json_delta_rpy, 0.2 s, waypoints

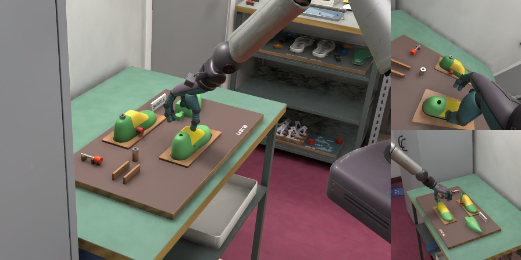R 614 213 108, 0 1 -100, 95 32 0, 58, tips 15 10 124, 23 83 125, 6 84 125, -10 40 65, -22 40 58. Camera -505 904 784, 74 -48 -47, -52 -85 6

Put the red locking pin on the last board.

{"arm": {"position": {"x": 6.9, "y": 65.0, "z": 14.3}, "rotation": {"roll": 7.1, "pitch": 2.2, "yaw": -22.4}, "thumb": {"thumb_x": 0.1, "thumb_y": 0.1, "thumb_z": 0.0}, "index": {"index_x": 0.0, "index_y": -0.2, "index_z": 0.0}, "middle": {"middle_x": 0.0, "middle_y": 0.1, "middle_z": 0.0}, "ring": {"ring_x": 0.0, "ring_y": 0.0, "ring_z": 0.1}, "little": {"little_x": 0.0, "little_y": 0.0, "little_z": 1.3}}}
